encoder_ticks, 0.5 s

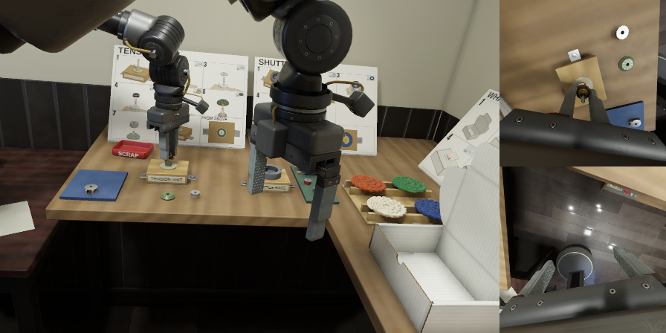R joints 132 21 -128 88 -71 39 151, 566 -238 217, 0 0 -100, 0 -100 0, 110. L joints 111 21 -129 70 -67 29 78, 639 286 69, 0 0 -100, -86 -51 0, 24. Torso joints 670. Camera 268 -554 462, 55 73 -41, 82 -56 10
3549,2283,592,3050,1239,2496,3763,110,3313,2285,581,2840,1284,2379,2939,24,670

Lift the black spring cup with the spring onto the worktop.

3549,2284,593,3051,1239,2495,3764,110,3332,2283,583,2839,1268,2393,2932,17,670
